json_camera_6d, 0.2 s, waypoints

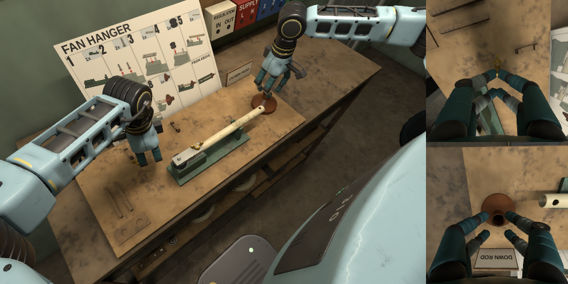R 180 -172 751, -4 53 85, -78 51 -36, 25, tips 19 -21 131, 19 21 131, -19 21 131, -19 -21 131. L -168 36 625, -5 54 84, -39 -78 48, 0, tips 19 7 130, 19 -7 131, -19 -6 130, -19 5 130. Base. Camera 625, 5 -54 -84
{"right": {"position": [0.180, -0.172, 0.751], "rotation": [0.622, 0.676, -0.395, -0.782, 0.510, -0.359], "gripper": 0.025, "thumb": [0.019, -0.021, 0.131], "index": [0.019, 0.021, 0.131], "middle": [-0.019, 0.021, 0.131], "ring": [-0.019, -0.021, 0.131]}, "left": {"position": [-0.168, 0.036, 0.625], "rotation": [-0.918, 0.308, -0.251, -0.395, -0.784, 0.480], "gripper": 0.000, "thumb": [0.019, 0.007, 0.130], "index": [0.019, -0.007, 0.131], "middle": [-0.019, -0.006, 0.130], "ring": [-0.019, 0.005, 0.130]}, "base": [0.000, 0.000, 0.000]}

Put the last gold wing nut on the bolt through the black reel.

{"right": {"position": [0.180, -0.172, 0.751], "rotation": [0.632, 0.671, -0.389, -0.774, 0.518, -0.364], "gripper": 0.025, "thumb": [0.019, -0.021, 0.131], "index": [0.019, 0.021, 0.131], "middle": [-0.019, 0.021, 0.132], "ring": [-0.019, -0.021, 0.131]}, "left": {"position": [-0.154, 0.022, 0.611], "rotation": [-0.562, 0.680, -0.470, -0.826, -0.495, 0.270], "gripper": 0.000, "thumb": [0.019, -0.005, 0.124], "index": [0.019, 0.013, 0.120], "middle": [-0.019, 0.010, 0.121], "ring": [-0.019, -0.011, 0.121]}, "base": [0.000, 0.000, 0.001]}
